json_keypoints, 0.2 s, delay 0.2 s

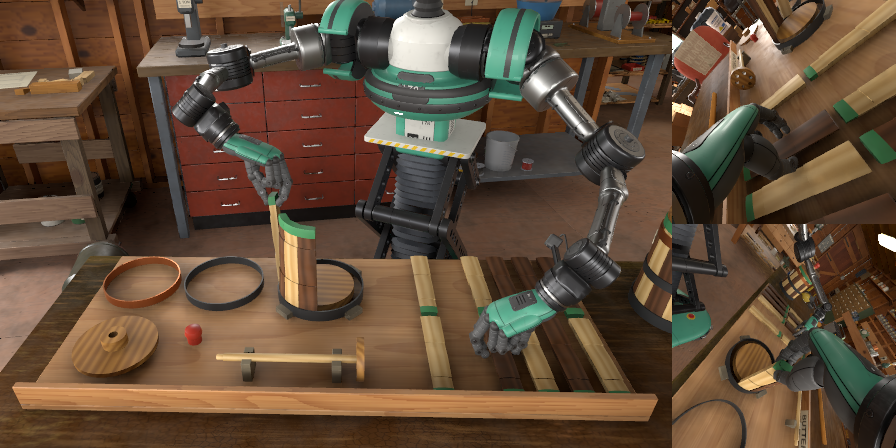R 529 -135 975, 11 21 -97, -40 90 15, 9, tips 16 38 125, 22 62 127, 4 61 128, -10 40 66, -21 39 60. L 541 332 788, 0 0 -100, -42 91 0, 39, tips 15 -20 124, 24 -74 125, 6 -74 125, -10 -40 66, -21 -39 60. Base. Camera 1251 368 1440, -76 -39 -52, -45 90 -1
{"right": {"points": [515.9, -160.4, 1091.8, 535.2, -148.2, 973.1, 523.5, -121.7, 977.5], "thumb": [16.0, 37.6, 125.3], "index": [21.9, 62.4, 127.2], "middle": [4.1, 61.5, 128.0], "ring": [-10.2, 40.1, 66.3], "little": [-21.4, 39.1, 59.8]}, "left": {"points": [540.7, 332.4, 908.2, 528.5, 359.1, 788.1, 553.4, 305.1, 788.3], "thumb": [15.4, -19.7, 124.3], "index": [23.7, -74.2, 125.4], "middle": [5.9, -74.2, 125.5], "ring": [-10.0, -40.3, 65.9], "little": [-21.2, -38.9, 59.7]}, "base": [0.0, 0.0, 0.000]}

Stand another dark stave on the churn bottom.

{"right": {"points": [537.5, -129.7, 1087.1, 548.0, -124.8, 967.3, 539.0, -107.0, 968.9], "thumb": [16.6, 51.9, 120.7], "index": [21.4, 56.3, 125.7], "middle": [4.1, 53.1, 124.6], "little": [-20.6, 39.2, 59.2]}, "left": {"points": [540.5, 332.3, 908.5, 528.4, 359.1, 788.4, 553.3, 305.0, 788.6], "thumb": [15.4, -19.6, 124.3], "index": [23.7, -74.0, 125.4], "middle": [5.5, -73.6, 125.4], "ring": [-10.0, -40.5, 65.4], "little": [-20.9, -38.8, 59.7]}, "base": [0.0, -0.1, 0.000]}
